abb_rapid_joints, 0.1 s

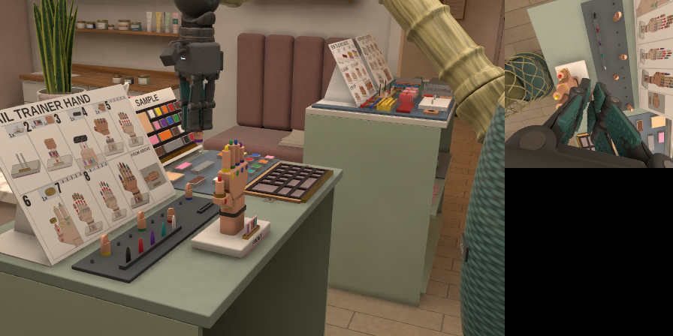R joints 141 27 54 100 -47 -78 4, 694 -65 250, 1 1 -100, 76 -65 0, 8. Torso joints 508. Camera 367 899 481, 21 -93 -30, -97 -23 2
MoveAbsJ [140.8,27.2,54.2,99.7,-47.4,-78.1,3.8], vmax, fine, tool0;
g_MoveTo 7.6;
Set_torso [508.2];

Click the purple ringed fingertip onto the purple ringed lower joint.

MoveAbsJ [141.6,31.6,58.0,103.6,-48.4,-82.1,-10.6], vmax, fine, tool0;
g_MoveTo 0.2;
